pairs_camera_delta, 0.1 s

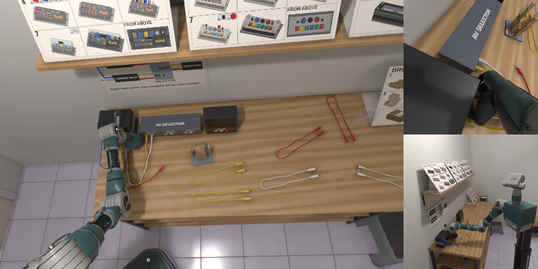R -359 32 1411, -31 19 93, 95 17 28, 7, tips 16 31 106, 18 61 107, 6 44 63, -10 43 57, -22 41 52. Base. Camera 1276, -10 -41 -91

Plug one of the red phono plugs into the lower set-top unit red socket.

position x=+1 y=+0 z=-3 rotation rx=-0.1 ry=+0.0 rz=+0.0 grip=+4 thumb thumb_x=+1 thumb_y=-2 thumb_z=+0 index index_x=-1 index_y=+4 index_z=+0 middle middle_x=+0 middle_y=+0 middle_z=+7 ring ring_x=+0 ring_y=-2 ring_z=+6 little little_x=+1 little_y=-2 little_z=+6 | base forward=+0 left=+0 turn_left=+0.0
